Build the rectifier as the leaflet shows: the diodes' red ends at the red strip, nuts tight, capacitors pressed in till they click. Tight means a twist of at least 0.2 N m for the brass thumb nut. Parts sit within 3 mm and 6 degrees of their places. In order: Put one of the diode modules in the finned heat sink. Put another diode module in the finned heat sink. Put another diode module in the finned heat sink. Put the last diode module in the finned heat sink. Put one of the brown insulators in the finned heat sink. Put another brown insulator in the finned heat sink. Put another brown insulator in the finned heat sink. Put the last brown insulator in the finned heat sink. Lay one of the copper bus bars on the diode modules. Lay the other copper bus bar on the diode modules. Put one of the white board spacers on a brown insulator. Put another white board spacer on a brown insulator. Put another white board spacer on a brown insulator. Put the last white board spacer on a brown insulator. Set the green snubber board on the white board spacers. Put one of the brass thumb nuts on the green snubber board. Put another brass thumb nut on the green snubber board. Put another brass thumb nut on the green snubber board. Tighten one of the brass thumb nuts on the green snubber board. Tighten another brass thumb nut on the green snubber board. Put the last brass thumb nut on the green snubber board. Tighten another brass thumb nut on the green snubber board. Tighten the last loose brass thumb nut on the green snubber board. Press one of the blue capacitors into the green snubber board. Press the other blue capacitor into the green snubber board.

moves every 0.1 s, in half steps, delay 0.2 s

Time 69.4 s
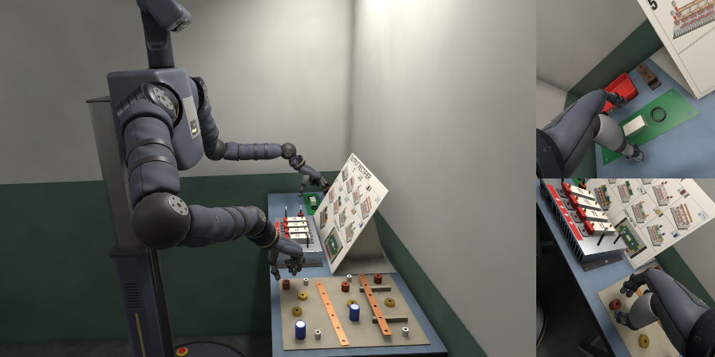C519 R506642465500600500586500551033t515523625i523571625m506571625r490540566l478539560e452561385 L543643618500600500400500499094t515508624i524399625m506399625r490460566l478461560e439589620

hold
R500514500498500502500t500505500i500496500m500497500e508502504
R500528502i500495500m500496500e510510508
R500530502t500505500i500495500m500496500
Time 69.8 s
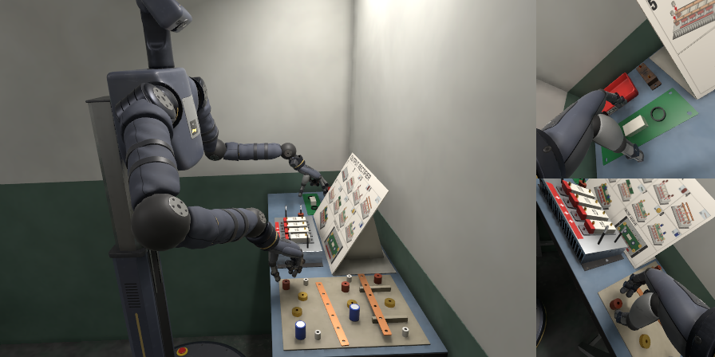C519 R506643465500600500586500551033t515523625i523571625m506571625r490540566l478539560e452562385 L543643618500600500400500499094t515508624i524399625m506399625r490460566l478461560e439589620

R500524500t500505500i500495500m500496500
R500514500t500505500i500495500m500496500
Rt500504500i500495500m500496500
Rt500505500m500496500
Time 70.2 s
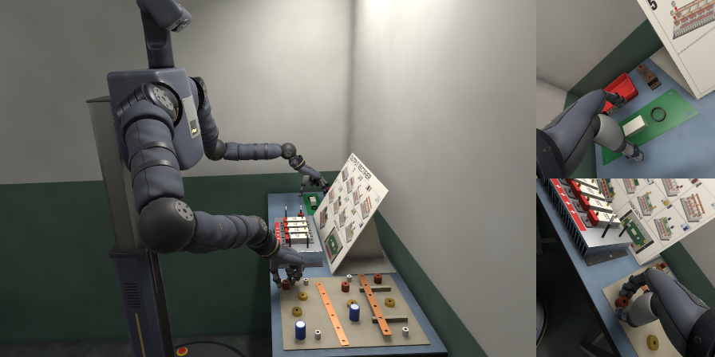C519 R506648465499600499586501551020t515530625i523564625m506565625r490540566l478539560e453564387 L543643618500600500400500499094t515508624i524399625m506399625r490460566l478461560e439589620

R500498500t500500499i500500499m500496501
R500496500t500503499i500497499m500499500
R500494500t501509497i499495498m500498498r500500498l500500498
R498486508t501513497i499494499m500497498r500500497l501500497
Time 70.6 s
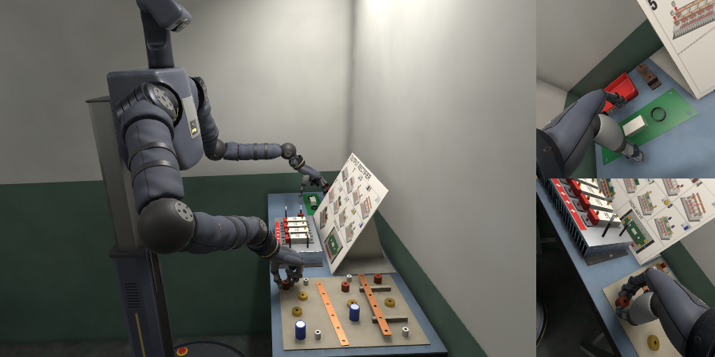C519 R506648465500600499586501551017t515530625i524562625m506562626r490540566l478539560e453565387 L543643618500600500400500499094t515508624i524399625m506399625r490460566l478461560e439589620

R491478522m500496498r500500497
R480472551500496500500r500500497l501501497
R468468579500494500500t501510497i499493498m500495498r500500497
R461464600500494500500r500500497l501501498e530544543
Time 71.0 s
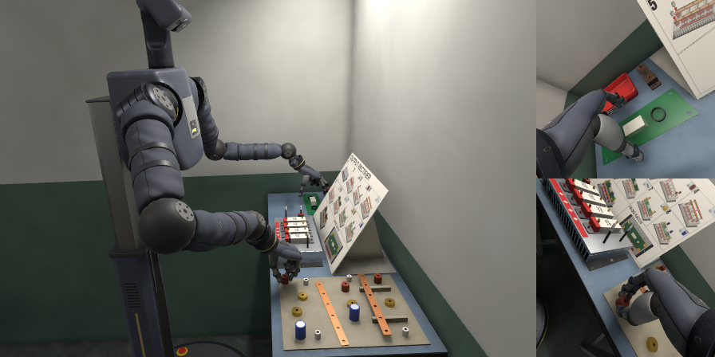C519 R504645468500600499586501551014t515533624i524562626m506563625r490540563l479539557e453565387 L543643618500600500400500499094t515508624i524399625m506399625r490460566l478461560e439589620

R461464612500494500500t501511497r500500497l500500498e539554560
R467464619500494500500m499494498l500500498e547562576
R475464621500494500500t502513496i499493498m499494497r500501497l500500498e550562590
R489462622500492500500t502514496i499492498m500493497l500501498e555554605
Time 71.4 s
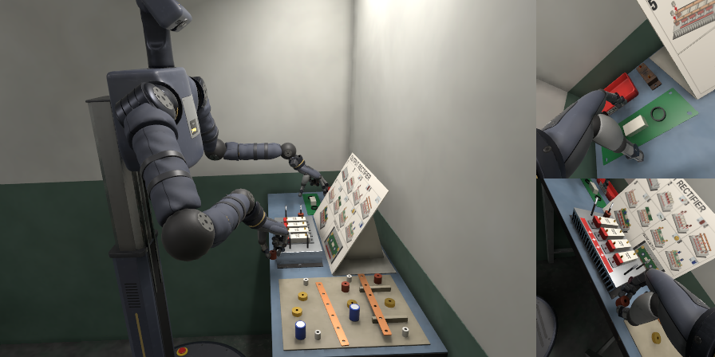C519 R495636494500600500583500556014t515533624i524561626m506563625r490540559l479540554e462578401 L543643618500600500400500499094t515508624i524399625m506399625r490460566l478461560e439589620

R503462622500492500500r500501498e559540613
R519462623500494500500r500501499l500501499e561526619
R533464620500494500500r500501499l500501499e559512619
R545466616500492500500e555498613
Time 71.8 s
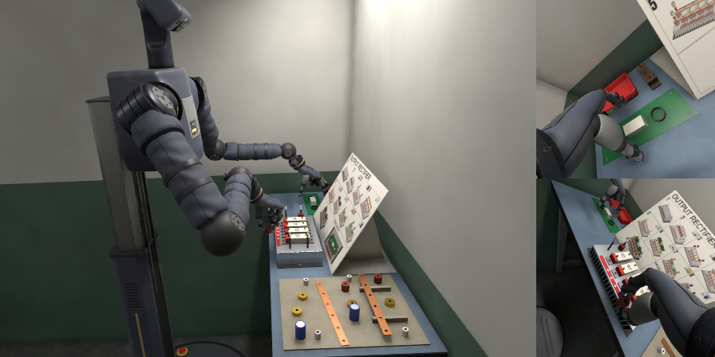C519 R496628522500600500580500560014t515532624i524560626m507562625r490541557l478541552e475587426 L543643618500600500400500499094t515508624i524399625m506399625r490460566l478461560e439589620

R551466610502494500500e547488608
R548472598502494500500r499501499e538482594
R540478582
R528488555502498498500
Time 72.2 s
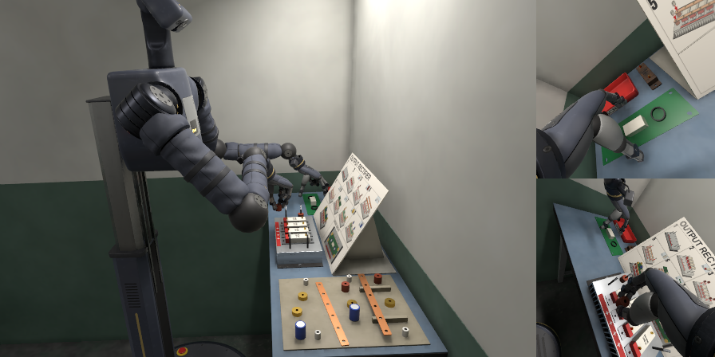C519 R505622544499600500577501563014t515532624i524560626m507562625r490542556l478542551e484586445 L543643618500600500400500499094t515508624i524399625m506399625r490460566l478461560e439589620

R517498531502498498500
R509502514
R506500504t503515495
R502500500
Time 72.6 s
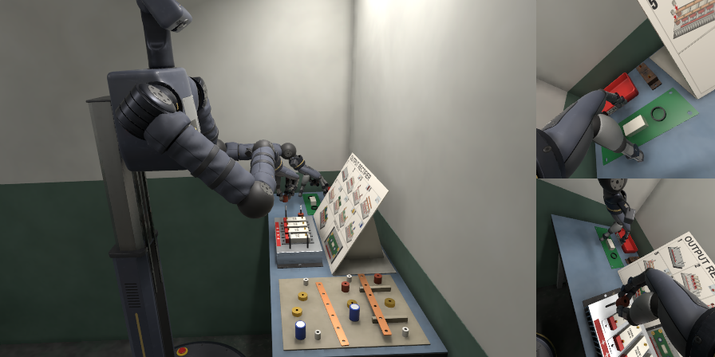C519 R510620555500600500576500565014t515532624i524560626m507562625r490543556l478542551e488583459 L543643618500600500400500499094t515508624i524399625m506399625r490460566l478461560e439589620

hold
hold
R498512500502500502500
R498522500502500504500
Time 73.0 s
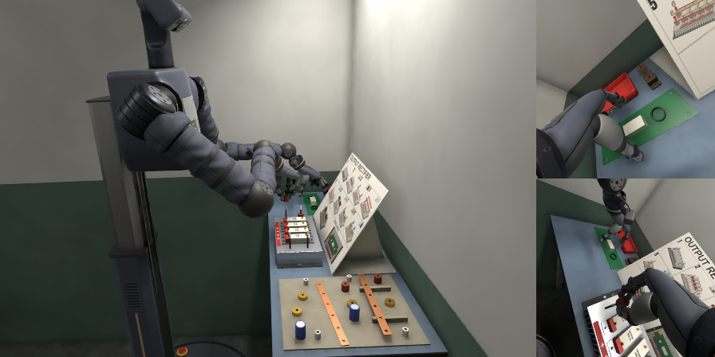C519 R510620555500600500576500565013t515533624i524560626m507562625r490543556l478542551e488583459 L543643618500600500400500499094t515508624i524399625m506399625r490460566l478461560e439589620

R498522500
R500516500
R500512500
R500510500
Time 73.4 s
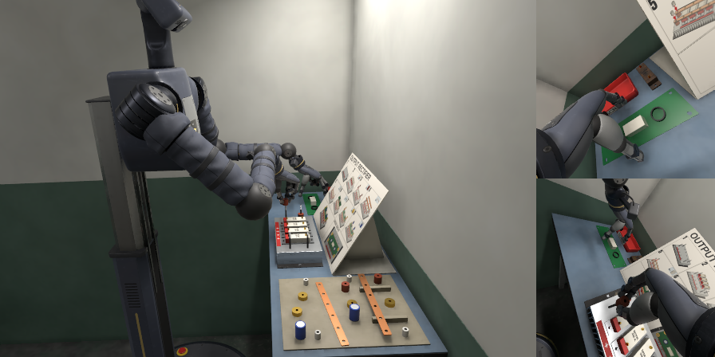C519 R510624556498600501576501565013t515533624i524560626m507562625r490543556l478542551e486584459 L543643618500600500400500499094t515508624i524399625m506399625r490460566l478461560e439589620

hold
hold
hold
R500516500
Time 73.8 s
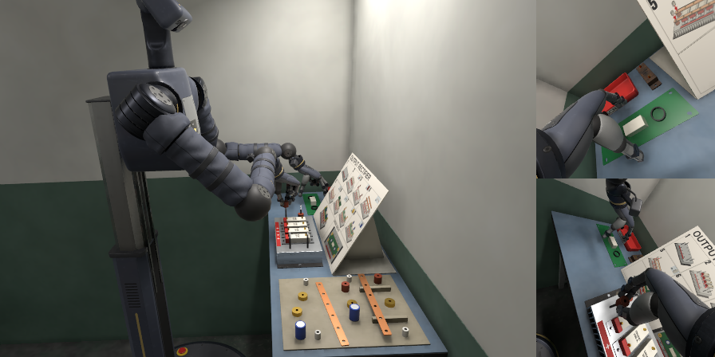C519 R510625556498600501576501565013t515533624i524560626m507562625r490543556l478542551e486585458 L543643618500600500400500499094t515508624i524399625m506399625r490460566l478461560e439589620

R500532500
R498544500
R498548500e490508498
R500542500
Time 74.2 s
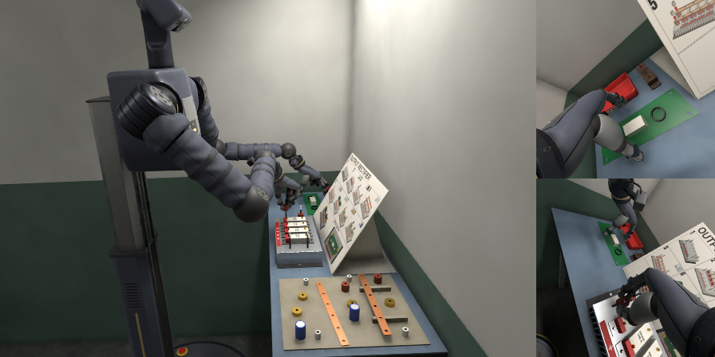C519 R510631556498600501576501565013t515533624i524560626m507562625r490543556l478542551e484587458 L543643618500600500400500499094t515508624i524399625m506399625r490460566l478461560e439589620

R500532500t503514496i498493497
R498516500
hold
hold
